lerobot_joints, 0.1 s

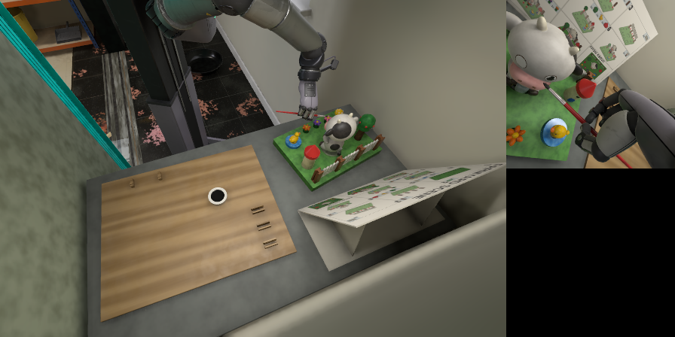R joints 126 33 31 105 91 73 -47, 476 -223 156, -11 9 -99, 25 -96 -11, 0, tips 16 30 91, 16 44 92, 5 38 54, -8 36 48. Torso joints 826. Base. Camera 411 -794 702, -9 53 -84, 98 19 1
{"j1.pos": 126.0, "j2.pos": 33.0, "j3.pos": 30.8, "j4.pos": 105.5, "j5.pos": 91.3, "j6.pos": 72.5, "j7.pos": -47.4, "grip.pos": 0, "thumb_x.pos": 15.8, "thumb_y.pos": 29.9, "thumb_z.pos": 90.5, "index_x.pos": 16.3, "index_y.pos": 43.9, "index_z.pos": 91.7, "middle_x.pos": 5.4, "middle_y.pos": 37.7, "middle_z.pos": 54.2, "ring_x.pos": -8.2, "ring_y.pos": 35.9, "ring_z.pos": 47.8, "t1.pos": 825.9, "forward.pos": 0.0, "left.pos": 0.0, "turn_left.pos": 0.0}

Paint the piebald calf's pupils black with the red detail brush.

{"j1.pos": 125.8, "j2.pos": 33.2, "j3.pos": 30.6, "j4.pos": 105.0, "j5.pos": 91.1, "j6.pos": 72.2, "j7.pos": -47.8, "grip.pos": 0, "thumb_x.pos": 16.6, "thumb_y.pos": 33.7, "thumb_z.pos": 89.0, "index_x.pos": 16.7, "index_y.pos": 39.7, "index_z.pos": 89.1, "middle_x.pos": 5.5, "middle_y.pos": 37.7, "middle_z.pos": 54.1, "ring_x.pos": -8.2, "ring_y.pos": 35.9, "ring_z.pos": 47.7, "t1.pos": 825.9, "forward.pos": 0.2, "left.pos": 0.1, "turn_left.pos": 0.0}
